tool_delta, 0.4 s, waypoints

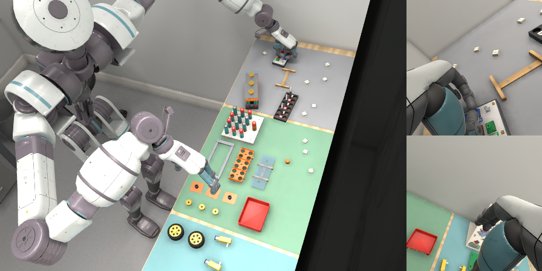R -180 1149 642, 0 100 0, 84 0 -54, 119, tips 21 -14 152, 30 130 154, 6 130 155. L 205 1535 1499, 0 100 0, -92 0 40, 0, tips 25 -46 133, 29 -68 134, 9 -55 81. Base. Camera 1558, -11 82 57, 99 14 0

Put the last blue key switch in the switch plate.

R499500500i500500500m500500500 L510464460500500508505t500507501i498491501m500501506 B500500500
